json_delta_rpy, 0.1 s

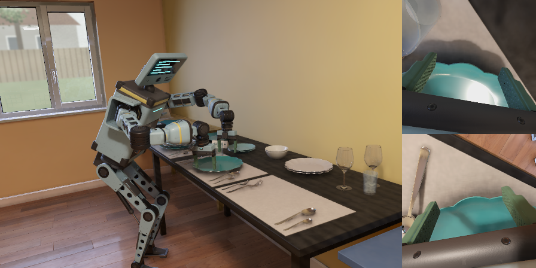R 521 -313 58, 4 10 -99, -97 24 -1, 90. L 595 -12 61, -2 -10 -99, 97 -23 0, 90. Base. Camera 868 -1877 566, -22 95 -21, 98 21 -7

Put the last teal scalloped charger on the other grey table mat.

{"right": {"position": {"x": 4.4, "y": 15.1, "z": 11.2}, "rotation": {"roll": -0.1, "pitch": -0.3, "yaw": 0.5}}, "left": {"position": {"x": 0.0, "y": 4.0, "z": 23.8}}}
